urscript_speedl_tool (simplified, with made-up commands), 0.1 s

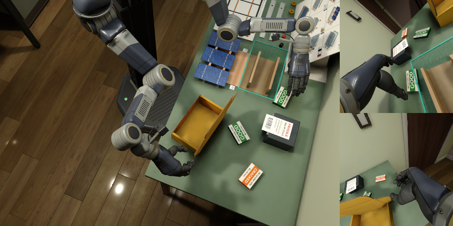R 54 910 212, 61 70 38, 40 14 -90, 28, tips 15 25 124, 21 68 126, 4 68 125, -12 69 122, -28 71 109. L 502 1042 560, 14 97 -18, 19 15 97, 96, tips 15 12 123, 21 -106 124, 4 -106 125, -13 -107 122, -28 -104 102. Base. Camera 1967, 0 93 38, 100 1 0

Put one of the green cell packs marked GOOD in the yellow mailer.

right: speedl(in_tool([0.000, 0.000, 0.000, 0.00, 0.00, 0.00]), a=5)
right: rq_move(180)
right: set_thumb([0.000, 0.000, 0.000])
right: set_index([0.000, 0.000, 0.000])
right: set_middle([0.000, 0.000, 0.000])
right: set_ring([0.000, 0.000, 0.000])
right: set_little([0.000, 0.000, 0.000])
left: speedl(in_tool([-0.008, -0.014, 0.068, -0.14, 0.05, 0.67]), a=5)
left: rq_move(0)
left: set_thumb([0.000, 0.000, 0.000])
left: set_index([0.000, 0.000, 0.000])
left: set_middle([0.000, 0.000, 0.000])
left: set_ring([0.000, 0.000, 0.000])
left: set_little([0.000, 0.000, 0.000])
set_base([0.000, 0.000, 0.00])
